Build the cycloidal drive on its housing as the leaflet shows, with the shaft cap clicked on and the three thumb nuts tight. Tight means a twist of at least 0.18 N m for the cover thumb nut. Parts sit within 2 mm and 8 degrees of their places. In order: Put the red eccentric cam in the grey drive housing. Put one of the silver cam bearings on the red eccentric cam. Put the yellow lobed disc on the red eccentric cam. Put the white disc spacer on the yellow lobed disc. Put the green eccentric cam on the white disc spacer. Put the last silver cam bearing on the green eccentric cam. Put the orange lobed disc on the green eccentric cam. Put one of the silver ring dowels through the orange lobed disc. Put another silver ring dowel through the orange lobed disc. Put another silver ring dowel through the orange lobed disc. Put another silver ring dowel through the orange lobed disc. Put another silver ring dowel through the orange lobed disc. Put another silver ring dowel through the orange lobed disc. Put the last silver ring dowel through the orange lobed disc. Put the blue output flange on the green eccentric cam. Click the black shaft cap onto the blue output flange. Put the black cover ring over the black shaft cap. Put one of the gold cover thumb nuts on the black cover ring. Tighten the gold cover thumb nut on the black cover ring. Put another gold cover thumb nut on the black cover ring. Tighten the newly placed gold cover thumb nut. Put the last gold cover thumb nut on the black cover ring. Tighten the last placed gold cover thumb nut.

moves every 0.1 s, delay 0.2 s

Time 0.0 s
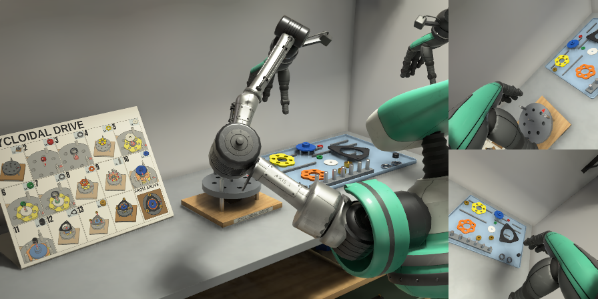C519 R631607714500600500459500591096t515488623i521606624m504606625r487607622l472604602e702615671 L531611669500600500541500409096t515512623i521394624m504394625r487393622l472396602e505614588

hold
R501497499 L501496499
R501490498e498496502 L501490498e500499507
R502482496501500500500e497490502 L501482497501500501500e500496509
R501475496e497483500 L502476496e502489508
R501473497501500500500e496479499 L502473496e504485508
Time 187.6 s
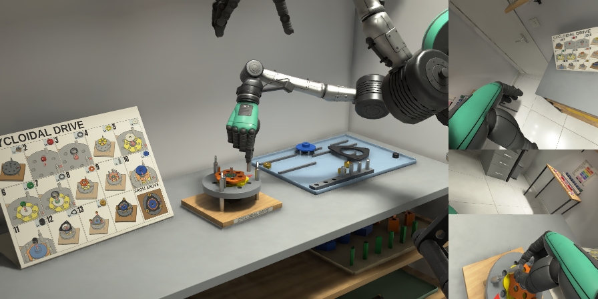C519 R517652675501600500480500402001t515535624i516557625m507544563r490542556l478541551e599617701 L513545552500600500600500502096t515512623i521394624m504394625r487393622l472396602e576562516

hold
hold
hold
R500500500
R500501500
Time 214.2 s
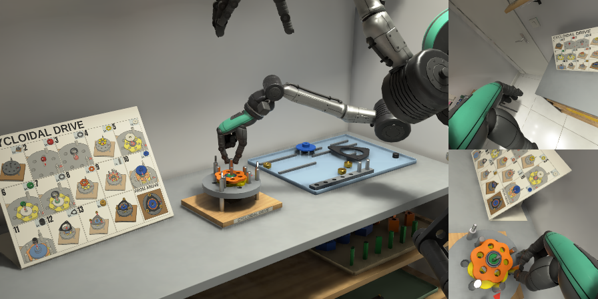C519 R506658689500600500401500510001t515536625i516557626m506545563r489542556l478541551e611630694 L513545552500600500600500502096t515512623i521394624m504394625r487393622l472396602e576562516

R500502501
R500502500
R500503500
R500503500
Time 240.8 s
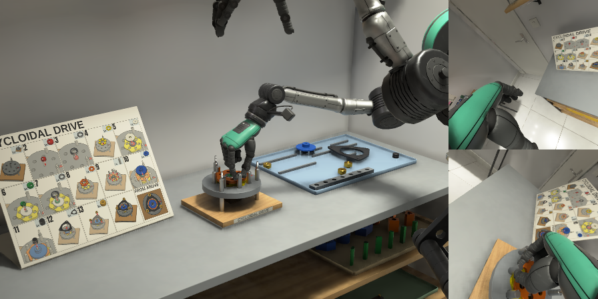C519 R510660668500600500414500449001t517535624i517557626m506545562r490543556l478542551e610624702 L513545552500600500600500502096t515512623i521394624m504394625r487393622l472396602e576562516

R500502499
R500502499
hold
R501501500
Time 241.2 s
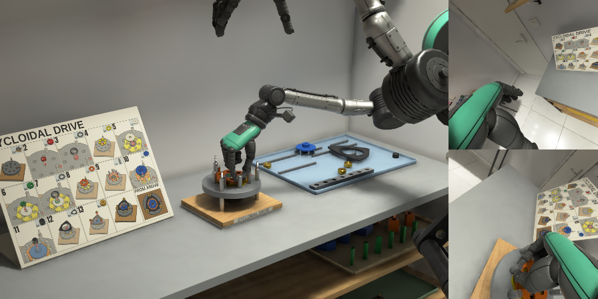C519 R510661667500600500414500449001t517535624i517557626m506545562r490543556l478542551e610624702 L513545552500600500600500502096t515512623i521394624m504394625r487393622l472396602e576562516

Rt500509497
R500500500
hold
hold
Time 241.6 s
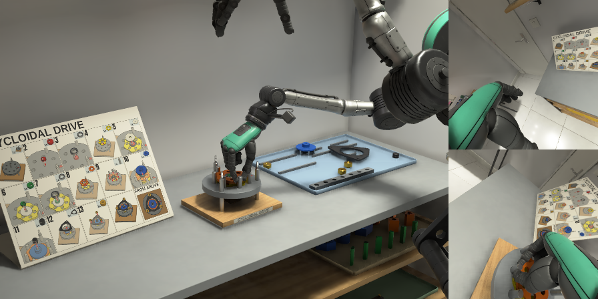C519 R510661668500600500414500449001t516535624i517557626m506545562r490543556l478542551e610625702 L513545552500600500600500502096t515512623i521394624m504394625r487393622l472396602e576562516

Rt500504499i500495499
R500499500t501500500i500499500
Rt500499500i500501500
Rt500498500i500501500
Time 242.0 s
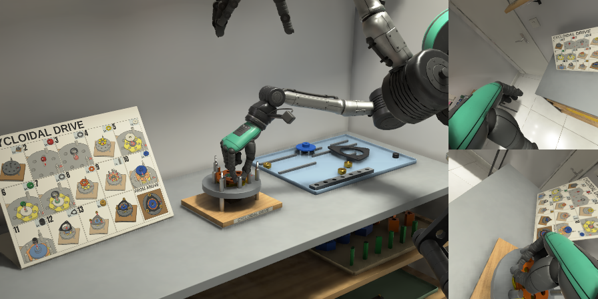C519 R510661667500600500414500449002t516534624i516558626m506545562r490543556l478542551e610624702 L513545552500600500600500502096t515512623i521394624m504394625r487393622l472396602e576562516

Rt500498500i500502500
Rt500497500i500503500
hold
Ri499504499m500500502r500499502l500499501
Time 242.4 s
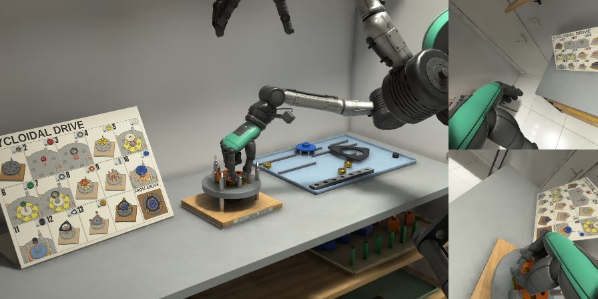C519 R510661667500600500414500449005t516532624i516559626m506545562r490543556l478542551e610624702 L513545552500600500600500502096t515512623i521394624m504394625r487393622l472396602e576562516

Rt499500500m500499507r500498506l501498505
Rt499500500m500499505r500498504l500498504
R500498500m500499508r500498507l501498506
R501494500
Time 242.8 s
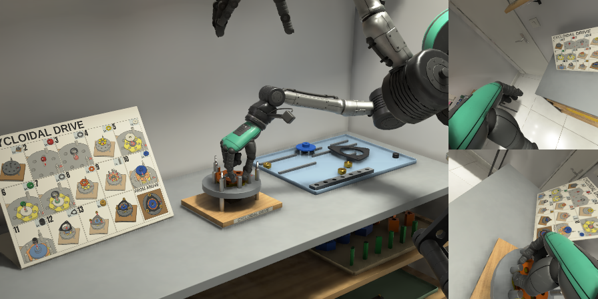C519 R510661667500600500414500449008t516530624i516563625m507544567r490541560l479540554e610624702 L513545552500600500600500502096t515512623i521394624m504394625r487393622l472396602e576562516

R501488500m500500505r500499505l501499504
R500483500r500500502
R500480500m500500502
R500479500r500500501
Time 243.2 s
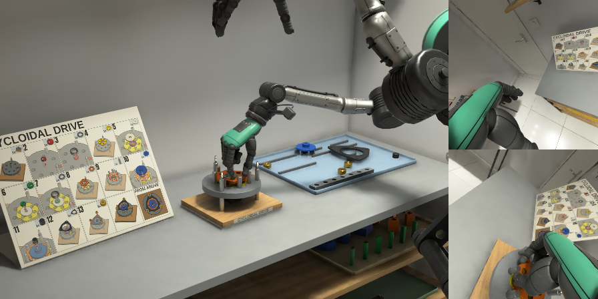C519 R510657667500600500414500449008t515530624i516564625m507543573r490540565l479539559e610623702 L513545552500600500600500502096t515512623i521394624m504394625r487393622l472396602e576562516

R500484500
hold
R501498500
hold
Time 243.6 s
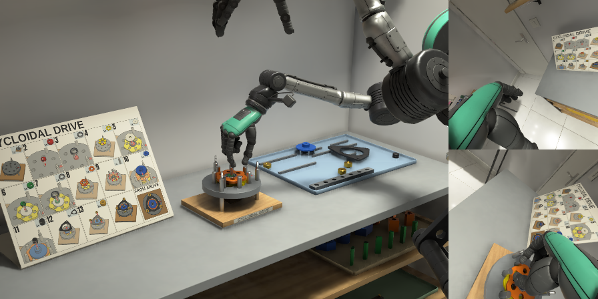C519 R510651667500600500414500449008t515530624i516564625m507543574r490540566l479539559e608622703 L513545552500600500600500502096t515512623i521394624m504394625r487393622l472396602e576562516

hold
R500500500t500499501i500502501m500500501
Rt499490502i500512503m499501510
Rt499475502i501523502m498514533
Rt500465499i504530500m498539547
Rt501469498i506526498m498557540
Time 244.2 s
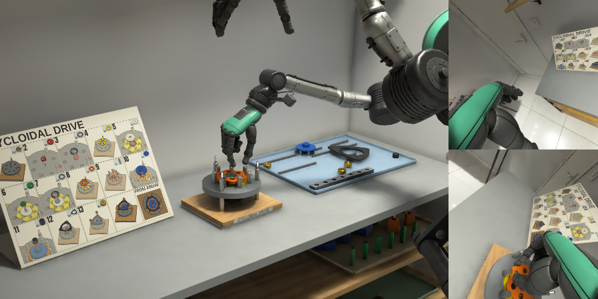C519 R510651668500600500414500449016t515525626i516571627m506543580r490540566l479539559e608622703 L513545552500600500600500502096t515512623i521394624m504394625r487393622l472396602e576562516

Rt501479496i506519497m502549519
Ri505511497m502529503
Rt500496499m502512499
hold
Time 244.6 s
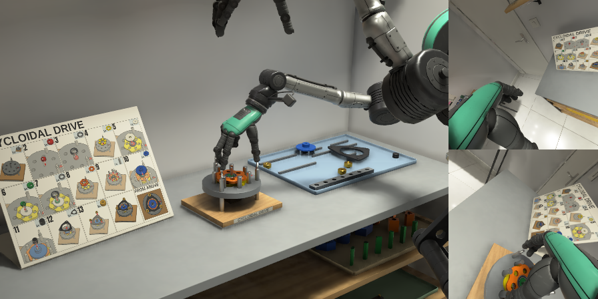C519 R510651668500600500414500449095t515490624i522602626m505599626r490540566l479539559e608622703 L513545552500600500600500502096t515512623i521394624m504394625r487393622l472396602e576562516

hold
hold
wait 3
R505499506t500508501i500492501m500496500
R511498514t500514501i500486501m500490500
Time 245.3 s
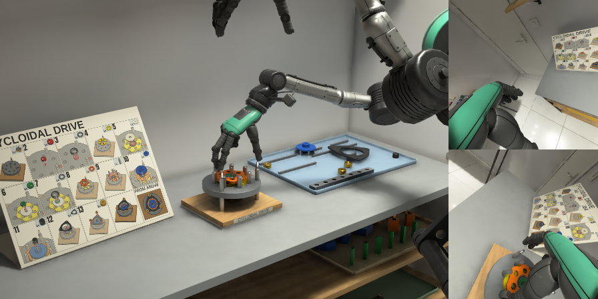C519 R510651668500600500414500449096t515488623i524606624m506606625r490540566l479539559e608622703 L513545552500600500600500502096t515512623i521394624m504394625r487393622l472396602e576562516

R518498522500503500500t500516501i500485501m500488500
R523498529500506500500t500513500i500487500m500488500
R528498536500510500500t500513500i500487500m500488500
R532498541500514500500t500514500i500487500m500488500e541494519
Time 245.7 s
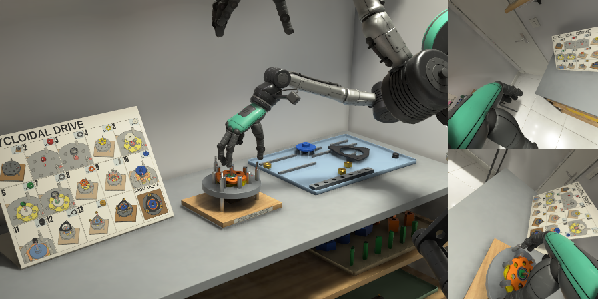C519 R516650674500600500412500452076t515502624i524591625m506596625r490540566l479539559e617620709 L513545552500600500600500502096t515512623i521394624m504394625r487393622l472396602e576562516

R534499543500515499500t500514500i500487500m500488500e544494515
R534499544500515499500t500511500i500490500m500488500e544495510
R534498545500515500500t500502500i500495500m500488500
R534500545500516499500t500502500i500497500m500495500
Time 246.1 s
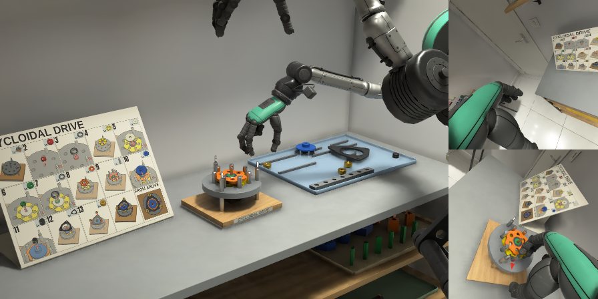C519 R529649692500600500405500470046t515518624i524575625m506581625r490540566l479539559e635618716 L513545552500600500600500502096t515512623i521394624m504394625r487393622l472396602e576562516

R532502546500516499500t500502500m500495500
R530504548500516499500t500505499i500497499m500499499r500500499
R528507550500516499500t500501500i500499500m500498500r500501500
R525509551500516499500t500503500i500498500m500498500
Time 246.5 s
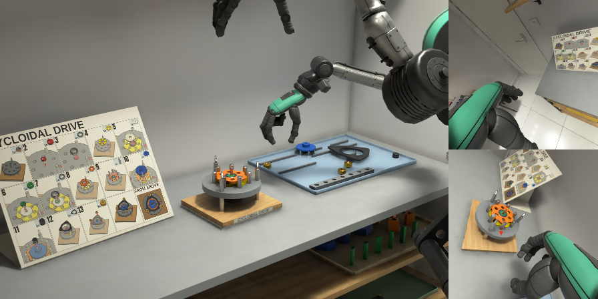C519 R543649711499600500400499493035t515521624i524571625m506573625r490540566l479539559e651619714 L513545552500600500600500502096t515512623i521394624m504394625r487393622l472396602e576562516

R522512552500516499500t500509499i499496500m500495499r500500498l500501498
R519514553501516499500t500502500i499500500m500499500r500499500l500501500
R517517553501516499500t500498500i500502500
R515517553500516500500r500500501l500500501
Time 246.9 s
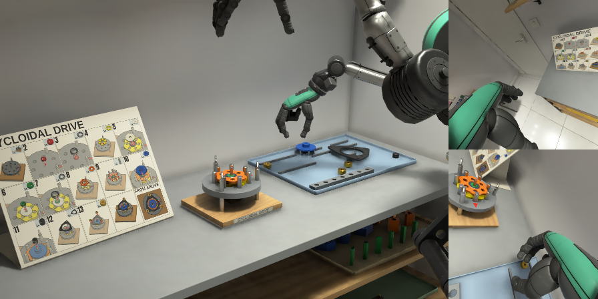C519 R554653733500600499401500516026t515527624i523568625m506569625r490540565l479539558e658621710 L513545552500600500600500502096t515512623i521394624m504394625r487393622l472396602e576562516

R514518552500515500500
R514518552501515500500m500501500
R514518552501516500500
R514517550501516500500
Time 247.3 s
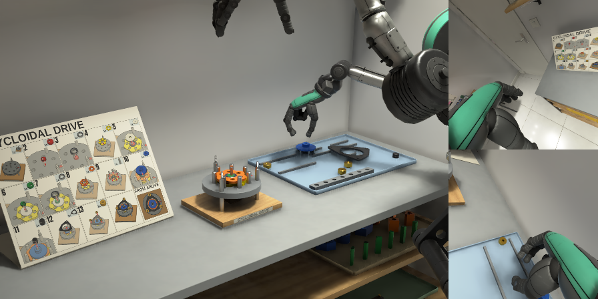C519 R560661755500600499408500538032t515523624i524570625m506570625r490540566l479539559e657622710 L513545552500600500600500502096t515512623i521394624m504394625r487393622l472396602e576562516

R512517545501514500500
R510516537500512500500
R507515526501508500500
R504513516
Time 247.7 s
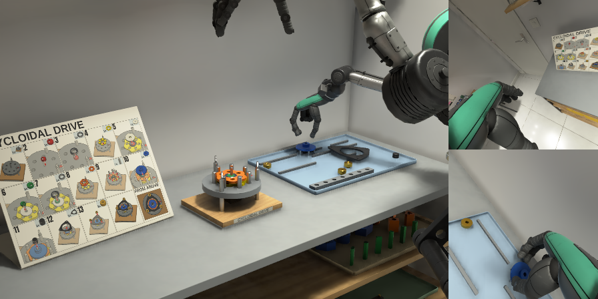C519 R566668775500600499418500557032t515523624i524571625m506571625r490540566l479539559e652622712 L513545552500600500600500502096t515512623i521394624m504394625r487393622l472396602e576562516

R502508508501501500500
hold
hold
hold
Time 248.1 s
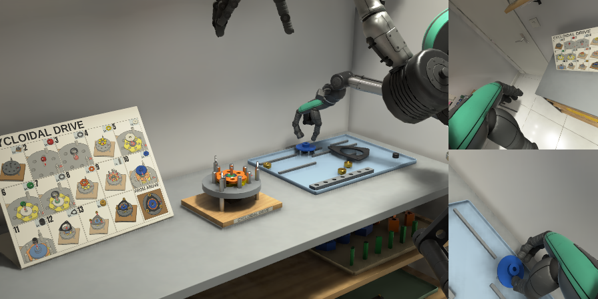C519 R568673782500600500421500561032t515523624i524571625m506571625r490540566l479539559e650622712 L513545552500600500600500502096t515512623i521394624m504394625r487393622l472396602e576562516

hold
R500501499
R500502499
R499503499
R499504499
